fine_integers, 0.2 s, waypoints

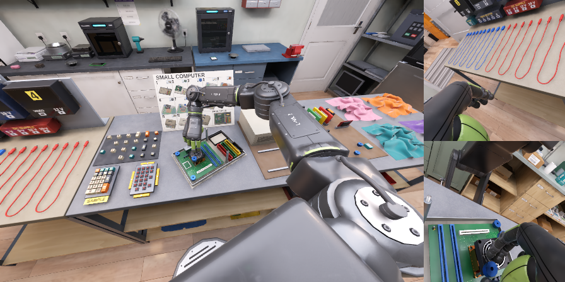R 487 -177 81, -1 0 -100, -81 58 1, 27, tips 15 26 125, 24 68 126, 7 68 126, -10 41 66, -21 39 60. L 349 469 219, 0 0 -100, -82 -57 1, 96, tips 15 12 123, 21 -106 124, 4 -106 125, -13 -107 122, -28 -104 102. Base. Head -28 48. Camera 92 -36 574, 59 -32 -74, -47 -88 0
48661,-17719,8110,14336,-27907,-56,2731,1511,2562,12464,2362,6784,12564,660,6803,12561,-977,4062,6583,-2096,3908,5976,34869,46950,21942,27767,-14592,-33,9600,1506,1198,12309,2109,-10565,12424,400,-10619,12530,-1252,-10690,12154,-2812,-10437,10222,0,0,0,-4900,8366

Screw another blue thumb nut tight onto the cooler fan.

48661,-17719,8110,14313,-27915,-31,1555,1511,3162,12464,2362,6184,12564,660,6203,12561,-979,4060,6582,-2156,3910,5900,34872,46994,21959,27719,-14758,-16,9600,1501,1195,12310,2112,-10563,12425,400,-10617,12531,-1257,-10691,12154,-2816,-10435,10223,-11,-17,0,-4831,8370
